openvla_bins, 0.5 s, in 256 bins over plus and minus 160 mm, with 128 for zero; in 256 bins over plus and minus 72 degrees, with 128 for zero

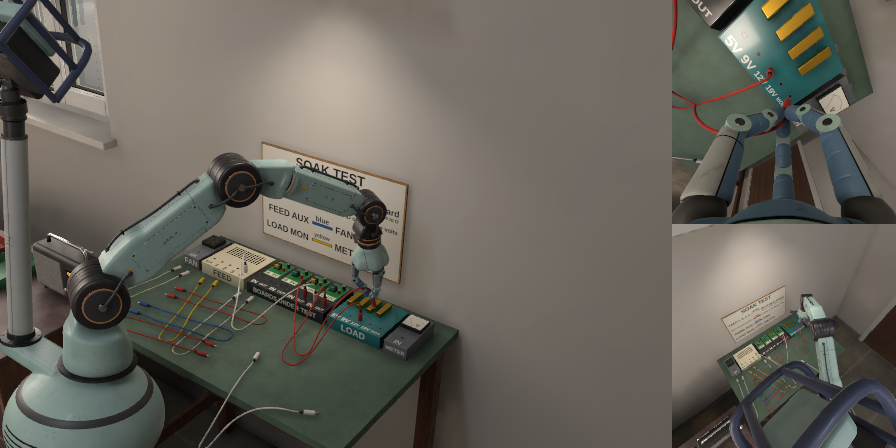R 92 176 1844, 6 85 52, 98 4 -19, 1, tips 0 -8 147, 8 5 147, -7 3 146. Base. Camera 1131, 3 -89 -45

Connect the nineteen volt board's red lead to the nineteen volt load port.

126 155 145 121 118 131 0 128 128 128 128 128 128 128 128 128 128 128 128
